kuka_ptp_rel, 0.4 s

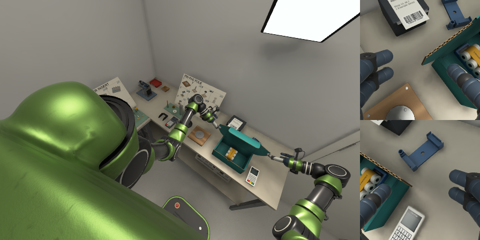R joints 16 29 65 62 -107 36, 685 -205 193, 47 49 -73, 61 -78 -14, 70, tips 0 -45 146, 12 43 146, -12 43 146. L joints 13 24 75 58 -107 36, 673 188 201, 51 -45 -73, -64 -77 3, 65, tips 0 42 146, 12 -40 147, -12 -40 147. Torso joints 750. Base. Camera 94 47 928, 47 39 -79, 64 -77 0

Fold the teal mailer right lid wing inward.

R: PTP_REL {A1 -0.01, A2 0.15, A3 -0.13, A4 0.01, A5 0.00, A6 0.02}
R: GRIP(70.3)
L: PTP_REL {A1 0.21, A2 0.75, A3 -1.66, A4 0.66, A5 0.18, A6 0.16}
L: GRIP(65.3)
